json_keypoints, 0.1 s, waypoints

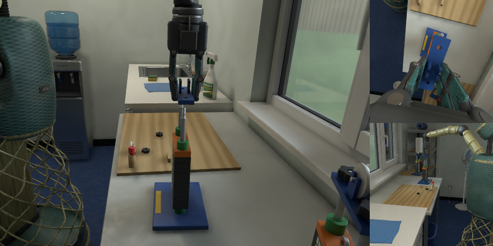R 913 -378 344, 0 0 -100, 94 34 0, 34. Base. Camera 1065 -971 494, -23 91 -35, 97 26 4
{"arm": {"points": [912.4, -378.5, 464.1, 887.5, -387.3, 344.0, 937.9, -369.2, 344.2]}, "base": [0.0, 0.0, 0.000]}

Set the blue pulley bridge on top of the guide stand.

{"arm": {"points": [912.2, -379.4, 453.5, 893.8, -386.4, 333.3, 932.6, -371.9, 333.7]}}
